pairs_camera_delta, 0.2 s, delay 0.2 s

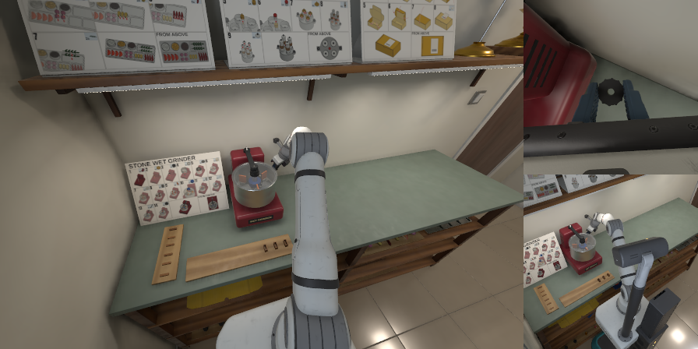R 78 -41 1037, -31 49 81, 72 -44 54, 30. Base. Camera 731, 0 -78 -63

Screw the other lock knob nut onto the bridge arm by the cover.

position x=-3 y=-69 z=-60 rotation rx=+0.0 ry=-2.9 rz=-2.3 grip=-11 | base forward=+0 left=+0 turn_left=+0.0
